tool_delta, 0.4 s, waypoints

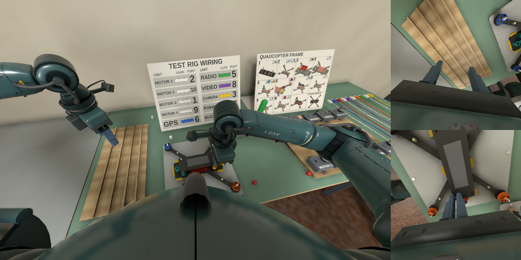R 73 414 228, 0 100 0, -18 0 98, 5. L -286 330 269, 0 100 1, 81 1 -59, 62. Base. Head 0 48. Camera 479, 0 74 67, 100 0 0

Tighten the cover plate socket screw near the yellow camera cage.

R500500499500500489495 B500500500
